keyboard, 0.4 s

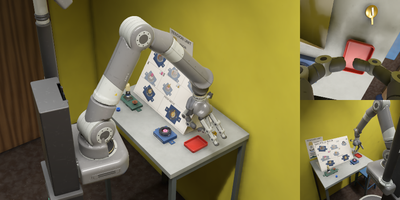R 204 1345 1591, 0 100 0, 76 0 -66, 11, tips 0 -19 157, 30 122 159, 0 15 159, -30 124 158. Camera 2263, 0 60 80, 100 0 0

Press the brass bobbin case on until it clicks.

> d66 f8 w25 q10 thumb 0 1 1 index 0 2 -2 middle 0 3 1 ring 0 2 -2
